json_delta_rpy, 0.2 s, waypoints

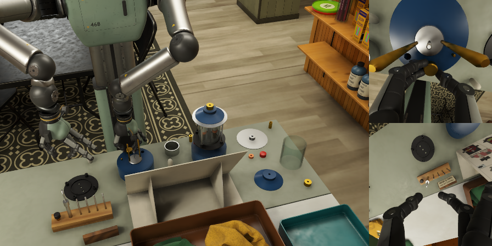R 563 -240 310, 0 -1 -100, 35 94 -1, 32, tips 0 -26 145, 23 103 129, 0 24 146, -23 103 129. L 341 -16 81, 0 -1 -100, 14 -99 1, 20, tips 0 19 144, 23 -13 145, 0 -18 146, -23 -80 145. Base. Camera 1524 -75 1146, -75 19 -63, 26 96 -2

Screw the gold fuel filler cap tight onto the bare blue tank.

{"right": {"position": {"x": 10.6, "y": 0.7, "z": -14.8}, "rotation": {"roll": 0.4, "pitch": 0.5, "yaw": -1.8}, "thumb": {"thumb_x": 0.0, "thumb_y": 0.2, "thumb_z": 0.5}, "index": {"index_x": 0.0, "index_y": 0.1, "index_z": 0.3}, "middle": {"middle_x": 0.0, "middle_y": 0.1, "middle_z": -0.1}, "ring": {"ring_x": 0.0, "ring_y": 0.1, "ring_z": 0.3}}, "left": {"position": {"x": 0.2, "y": 0.4, "z": -0.4}, "rotation": {"roll": 0.0, "pitch": 0.1, "yaw": 0.0}, "grip": 0.06, "thumb": {"thumb_x": 0.0, "thumb_y": 0.9, "thumb_z": 0.0}, "index": {"index_x": 0.0, "index_y": -0.6, "index_z": 0.5}, "middle": {"middle_x": 0.0, "middle_y": -0.6, "middle_z": 0.5}, "ring": {"ring_x": 0.0, "ring_y": -1.3, "ring_z": -1.1}}}
